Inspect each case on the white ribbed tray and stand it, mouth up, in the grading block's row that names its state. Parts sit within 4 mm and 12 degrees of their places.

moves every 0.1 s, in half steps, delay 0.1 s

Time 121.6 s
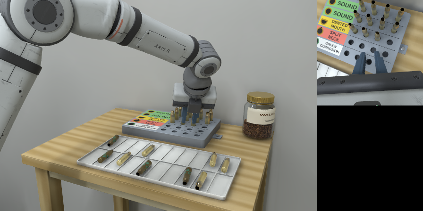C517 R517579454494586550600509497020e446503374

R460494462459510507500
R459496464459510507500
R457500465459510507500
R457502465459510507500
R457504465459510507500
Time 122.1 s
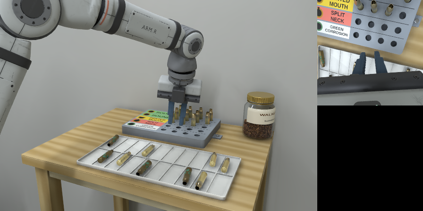C517 R507577444492598518598511485020e441501376

R456506467459510507500
R456510467459510507500
R456512469459510507500
R459518472459510507500
R466520478459510507500
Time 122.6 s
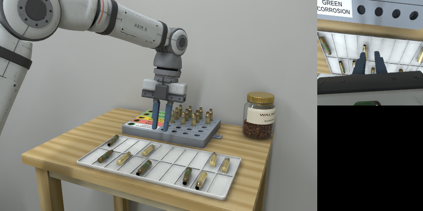C517 R496579436487598483596508472020e439502381

R476522482461512507500
R484522488462510505500
R491518494464510504500
R496514499470508505500
R498508500483504504500
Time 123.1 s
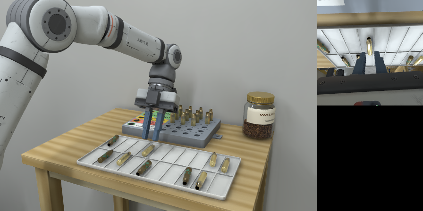C517 R490584432479586453592501461020e444509391

hold
hold
hold
R502508500
R502516499
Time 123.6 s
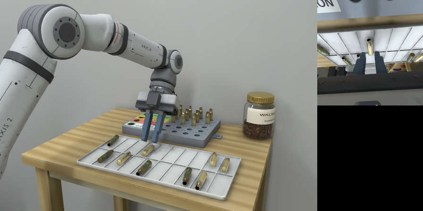C517 R490585432477581447592500460020e446512395

R500520498
R500520500
R500514500
R500508500
R500504500
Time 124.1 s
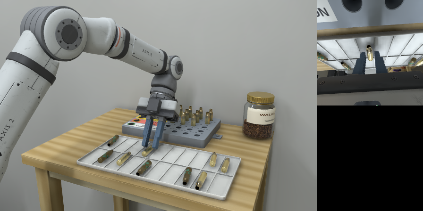C517 R490590432477581447592500460020e446513395

hold
hold
R500498500500500500490
hold
hold
hold
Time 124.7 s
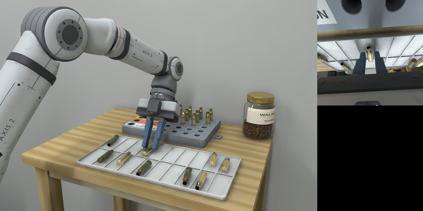C517 R490590432477581447592500460020e446513395

hold
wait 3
R500492500506498499500
R502482500515496497500
R506472501526494496500
R513466505534492496500
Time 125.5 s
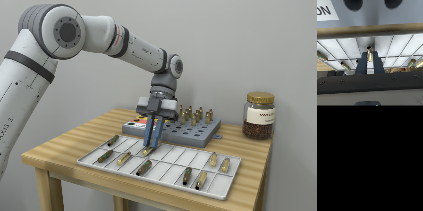C517 R490589432478584450592501461012e445511393

R524462512538490495500
R533460518541490493500
R542464522541490493500
R548470524539490493500
R551476527539488493500
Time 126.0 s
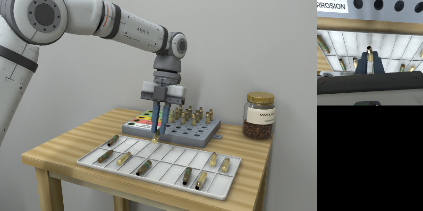C517 R497580435486597479595508470012e441504383

R553480529539490493500
R553484529540490495500
R553488529540490495500
R552492531541490493500
R552492533541490493500
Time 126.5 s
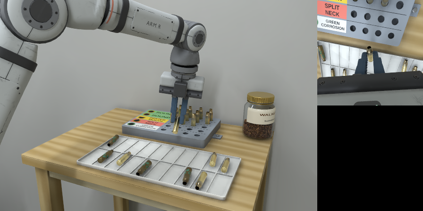C517 R510575442491599512598511483012e444503377

R551496535539490493500
R551500537539490493500
R548504538541490493500
R547504538541490493500
R540508538540490495500
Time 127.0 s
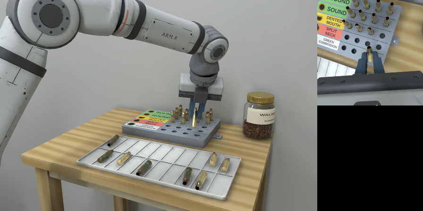C517 R523574452494589545599509495012e450505375

R534510539540490495500
R523512534541490493500
R514510528539490493500
R506508520534490494500
R503506515530492495500
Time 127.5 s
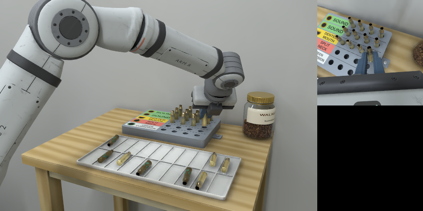C517 R531577461492568573600504507012e457509375

hold
R499500504506498499500
R498500501
hold
hold
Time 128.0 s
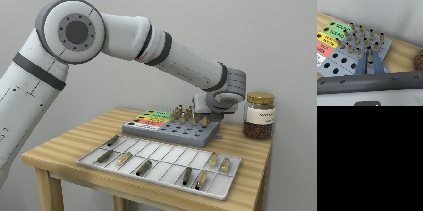C517 R531578463491558581599500511012e460511375

R500504500
R500508500
R500512500
R498510500
R498510500
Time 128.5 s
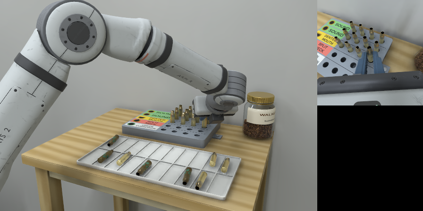C517 R531580463491558581599500511012e460511375

R500510500
R500512500
R500512500
R500510500
R500510500
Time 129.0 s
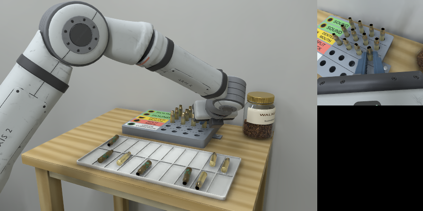C517 R531583463491558581599500511012e461512376

R500508500
R498506500500500500507
hold
hold
R500500500
